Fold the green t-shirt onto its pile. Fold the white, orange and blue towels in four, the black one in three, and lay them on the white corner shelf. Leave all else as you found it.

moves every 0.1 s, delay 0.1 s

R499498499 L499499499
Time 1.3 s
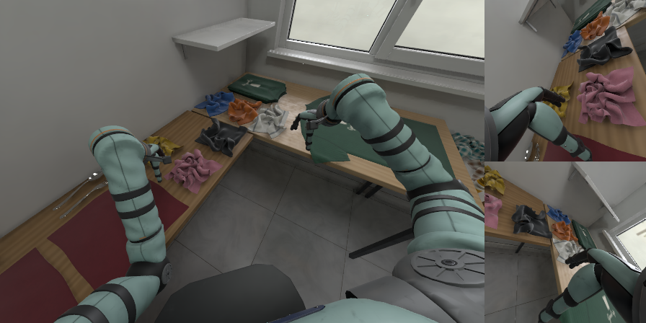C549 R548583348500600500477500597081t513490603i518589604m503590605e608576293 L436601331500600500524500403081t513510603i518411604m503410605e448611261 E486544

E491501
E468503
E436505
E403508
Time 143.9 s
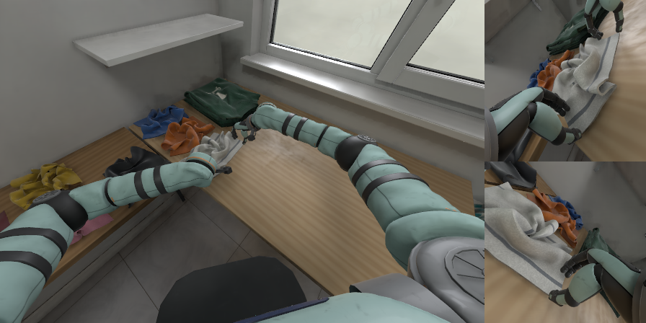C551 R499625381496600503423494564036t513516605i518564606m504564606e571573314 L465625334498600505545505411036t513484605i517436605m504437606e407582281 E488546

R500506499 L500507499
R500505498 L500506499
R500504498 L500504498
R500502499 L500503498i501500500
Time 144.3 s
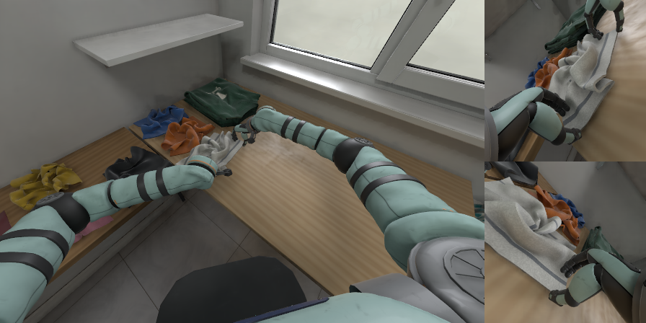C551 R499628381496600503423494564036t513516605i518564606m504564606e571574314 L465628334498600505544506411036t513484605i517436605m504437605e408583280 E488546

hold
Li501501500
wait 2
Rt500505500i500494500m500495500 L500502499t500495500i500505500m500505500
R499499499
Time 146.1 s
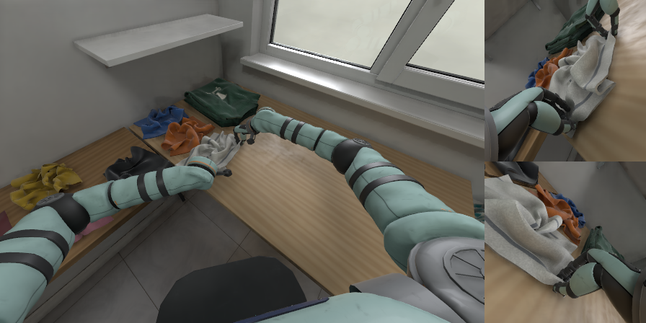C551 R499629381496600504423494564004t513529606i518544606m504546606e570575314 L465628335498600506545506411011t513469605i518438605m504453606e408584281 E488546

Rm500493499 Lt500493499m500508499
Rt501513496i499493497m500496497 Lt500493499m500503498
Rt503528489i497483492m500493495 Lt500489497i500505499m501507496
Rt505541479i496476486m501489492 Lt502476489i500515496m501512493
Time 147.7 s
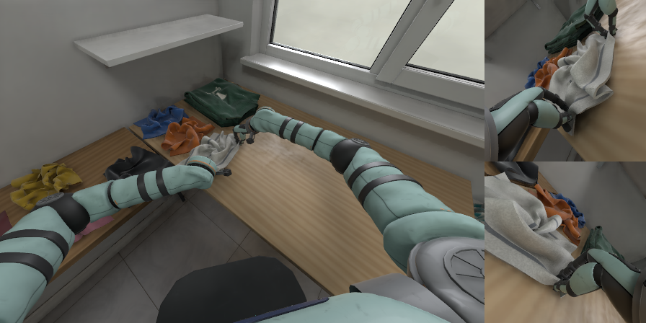C551 R498629382496600504423494564001t513530605i518543606m504544606e569575315 L464629336498600505544506411000t514455602i517443604m504470600e407584281 E488546

L499501500
R499500500
R499500500 L499501500
hold
hold
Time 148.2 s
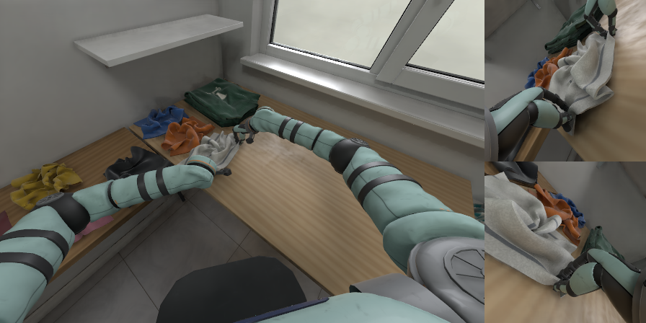C551 R498629382496600503423494564001t513530605i518543606m504544606e568575315 L464629336498600505544506411000t514455602i517443604m504470600e407583281 E488546

L499501500
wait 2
R501492498 L501494498e500495503
R503484497501502500500 L503486496500501500500
R505475495501504501500 L504476494501502501500
R508468491501505501500 L504468493501502501500
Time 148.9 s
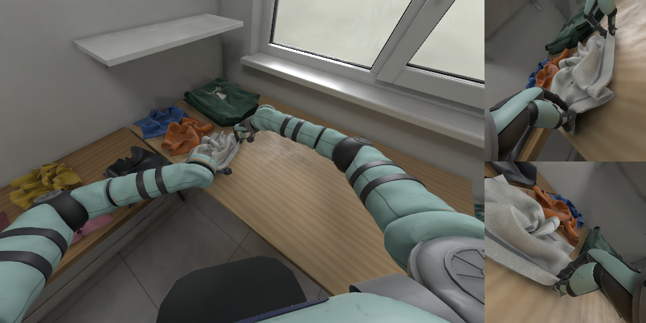C551 R499626381496600504424494565001t513530605i518543606m504544606e571573314 L465626335498600505544506410000t514455602i517443604m504470600e407582281 E488546

R511463487501507501500 L501464493501503501500
R513460484501509502500 L496461494502504501500
R515460482501510502500 L491460495502505501500
R515462480501511501500 L487462495502505501500
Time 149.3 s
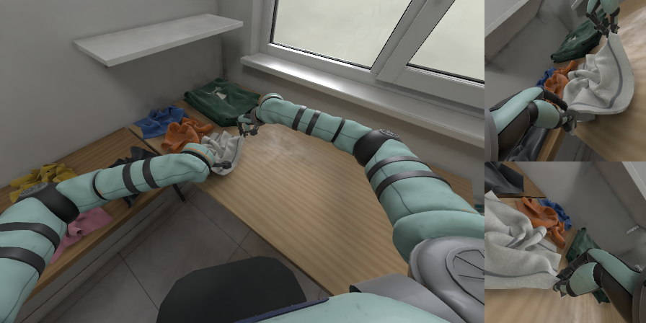C551 R503611377494600507432491573001t513530605i518543606m504545606e581566313 L465611333497600508539509408000t514455602i517443604m504470600e405576283 E488546

R514463479501511501500 L485463494502504501500
R514463478502511501500 L484462494502504501500
R513461478502511501500 L484462495502505501500
R512461479501511501500 L485461496502505501500
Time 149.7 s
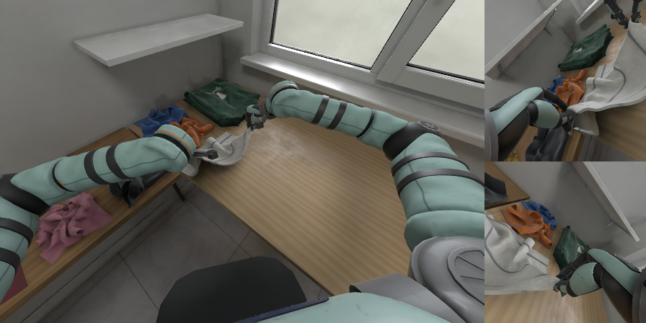C551 R510595368493599511446487583001t512530605i518543606m504545606e592558310 L459594331496599512532513406000t514455602i517443604m504470600e397566282 E488546

R510460480501511501500m500485491 L486461497502504501500
R509459480502512501500 L486461498502503501500
R508459480502512501500 L487460498502504501500t505472480
R506460480501511501500 L487460499502504501500
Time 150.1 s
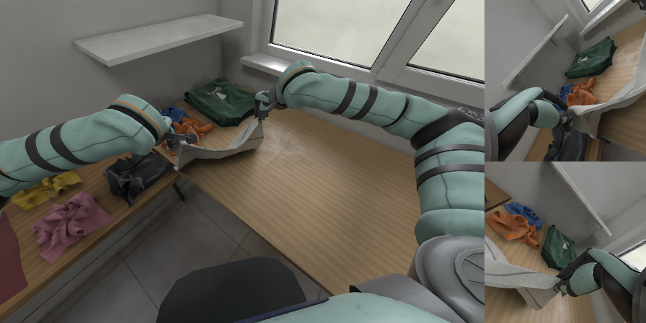C551 R515577359493599516461483591001t511530605i518542606m503545606e597547308 L452577330496599516526516405000t514454601i517442604m504470600e390556279 E488546

R505463481501510500500 L488463499502503500500
R504468484502509500500 L489468500502503500500
R502474487501508500500 L491475500502502501500
R501481491500506500500 L494482500501501501500e497496498
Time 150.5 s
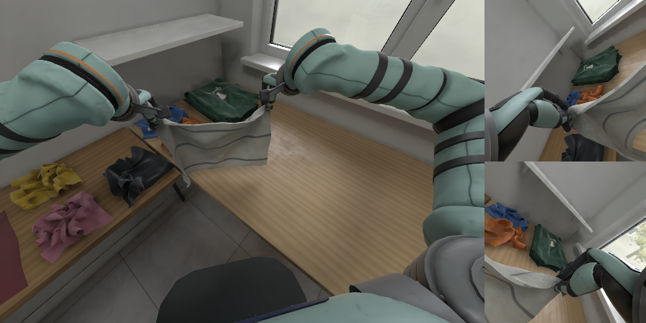C551 R517562352495598520476479595001t511530605i518542605m503545606e598536307 L447561330496598519520519404000t514454601i517442604m504470600e386547276 E488546

R501489495 L497490500501501500500e500502500
hold
hold
hold
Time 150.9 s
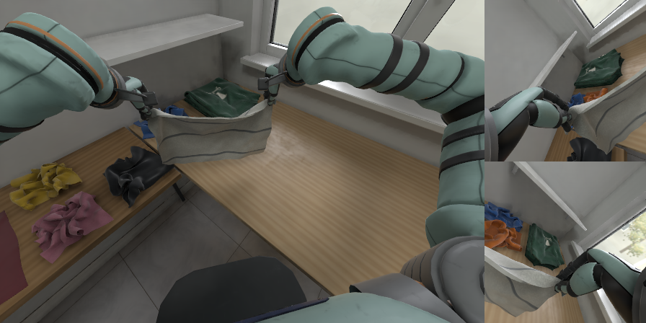C551 R518557350496598520481479596000t510530605i518542605m503545606e597532307 L445557331496598521519521404000t514454601i517442604m504470600e386545275 E488546

hold
hold
L500499498
hold
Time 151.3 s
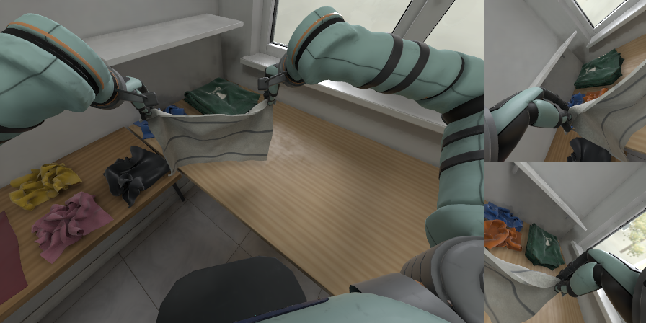C551 R518557350496598520481479596000t510530605i518542605m503545606e597532307 L445557331496598521519521404000t514454601i517442604m504470600e386545275 E488546

hold
hold
hold
hold
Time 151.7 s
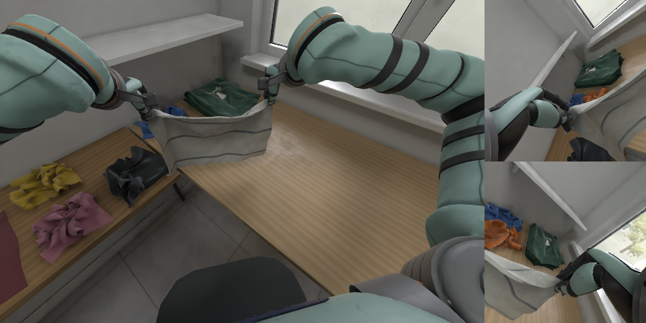C551 R518557350496598520481479596000t510530605i518542605m503545606e597532307 L445557331496598521519521404000t514454601i517442604m504470600e386545275 E488546

hold
hold
hold
hold
